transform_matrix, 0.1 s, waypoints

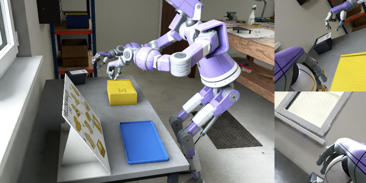R 673 -251 126, 61 34 -72, 66 30 69, 29, tips 15 29 124, 23 79 126, 6 65 125, -10 40 66. L 582 64 145, 14 -16 -98, -64 74 -21, 4, tips 15 -37 124, 24 -57 125, 6 -56 125, -10 -40 66. Base. Camera 728 1490 655, -18 -90 -39, -98 19 2
right matrix: -0.450 0.656 0.606 0.673 0.892 0.301 0.336 -0.251 0.038 0.692 -0.721 0.126; gripper: 0.029; thumb: 0.015 0.029 0.124; index: 0.023 0.079 0.126; middle: 0.006 0.065 0.125; ring: -0.010 0.040 0.066
left matrix: -0.759 -0.636 0.141 0.582 -0.651 0.743 -0.156 0.064 -0.006 -0.211 -0.978 0.145; gripper: 0.004; thumb: 0.015 -0.037 0.124; index: 0.024 -0.057 0.125; middle: 0.006 -0.056 0.125; ring: -0.010 -0.040 0.066
base: 0.000 0.000 0.000

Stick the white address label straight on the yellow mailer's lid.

right matrix: -0.317 0.506 0.802 0.695 0.948 0.168 0.269 -0.298 0.002 0.846 -0.533 0.128; gripper: 0.021; thumb: 0.016 0.034 0.123; index: 0.023 0.068 0.126; middle: 0.006 0.063 0.124; ring: -0.010 0.040 0.065
left matrix: -0.825 -0.553 0.118 0.598 -0.565 0.808 -0.168 0.073 -0.002 -0.205 -0.979 0.149; thumb: 0.015 -0.036 0.124; index: 0.024 -0.057 0.126; middle: 0.006 -0.057 0.125
base: 0.000 0.001 0.000
